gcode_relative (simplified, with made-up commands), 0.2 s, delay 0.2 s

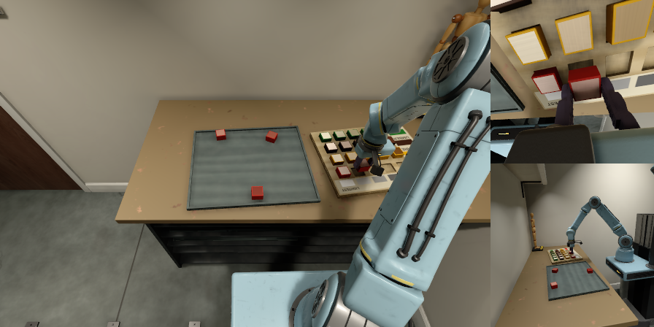R 491 -196 65, 0 -1 -100, 13 -99 1, 35. Base. Camera 16 182 662, 63 -1 -78, -2 -100 0

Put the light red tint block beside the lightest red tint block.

G91 G1 X-1.2 Y-0.2 Z-5.2 A0.0 B0.0 C0.0 S0.4
